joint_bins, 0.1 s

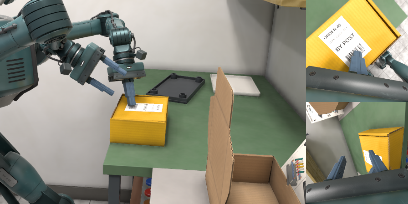R joints 119 16 -100 134 -125 95 28, 406 -14 977, 86 5 -50, -50 -2 -87, 60. L joints 101 45 -94 119 89 -66 23, 436 84 888, 26 -33 -91, -79 -61 0, 0. Torso joints 259. Base. Camera 632 -1109 1293, -10 94 -32, 99 12 5

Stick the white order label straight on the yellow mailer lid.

128 128 128 128 128 128 128 138 133 133 133 128 137 122 124 93 128 128 128 128
